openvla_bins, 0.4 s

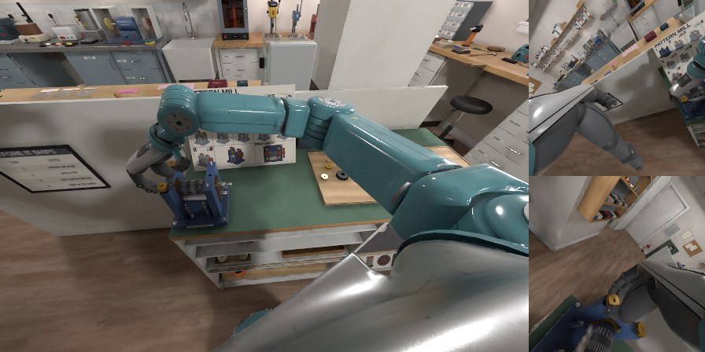R -259 26 444, -4 63 78, -99 7 -11, 18, tips 15 29 124, 24 61 125, 7 63 126. L -375 -42 120, 0 67 74, 50 64 -58, 96, tips 15 12 123, 21 -106 124, 4 -106 125. Base. Head -30 48. Camera 1383, 0 -67 -74

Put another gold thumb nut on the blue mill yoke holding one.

127 128 128 128 128 128 59 126 112 133 129 135 130 128 137 132 128 128 128 128 128 128 255 128 128 128 128 128 128 128 128 128 128 128 128 128 128
